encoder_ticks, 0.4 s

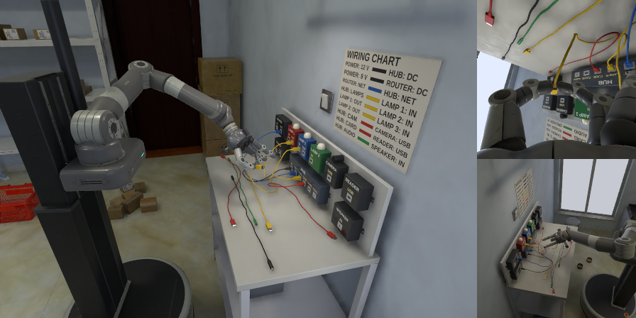R joints -85 71 -76 119 50 30 -75, 619 85 155, 53 -48 -70, 61 79 -8, 5, tips 0 -18 158, 30 126 156, 0 10 161, -30 108 170. Torso joints 780. Camera 507 -860 671, 4 89 -45, 100 -4 -1
1080,2857,1184,3398,2618,2385,1190,5,0,-18,158,30,126,156,0,10,161,-30,108,170,780

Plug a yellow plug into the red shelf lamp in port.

1056,2652,1244,3445,2715,2205,996,0,0,-11,154,30,127,155,0,-1,155,-30,114,166,780
